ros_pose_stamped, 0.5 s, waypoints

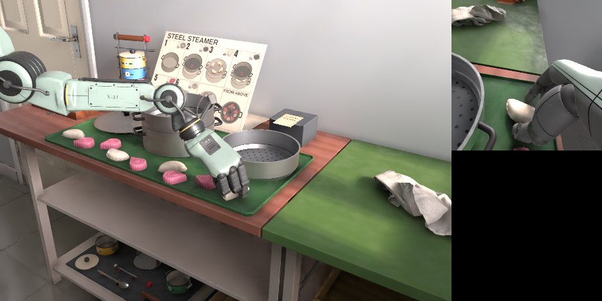R 348 -666 27, 33 -11 -94, -45 -89 -6, 28, tips 19 23 149, 20 89 150, 8 52 90, -13 48 79. Camera -498 -1016 558, 83 36 -43, 40 -92 1
pose: {position: {x: 0.3482, y: -0.6655, z: 0.0269}, orientation: {x: 0.956, y: -0.234, z: 0.174, w: 0.013}}
gripper: {position: 0.0281}
thumb: {thumb_x: 0.0192, thumb_y: 0.0232, thumb_z: 0.1488}
index: {index_x: 0.0197, index_y: 0.0887, index_z: 0.1501}
middle: {middle_x: 0.0079, middle_y: 0.0521, middle_z: 0.0898}
ring: {ring_x: -0.0131, ring_y: 0.0483, ring_z: 0.0794}

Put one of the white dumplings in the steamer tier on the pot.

pose: {position: {x: 0.3482, y: -0.6657, z: 0.0252}, orientation: {x: 0.956, y: -0.234, z: 0.174, w: 0.014}}
gripper: {position: 0.0199}
thumb: {thumb_x: 0.0192, thumb_y: 0.0292, thumb_z: 0.1488}
index: {index_x: 0.0197, index_y: 0.0842, index_z: 0.1501}
middle: {middle_x: 0.0078, middle_y: 0.0522, middle_z: 0.0899}
ring: {ring_x: -0.0136, ring_y: 0.0483, ring_z: 0.0797}
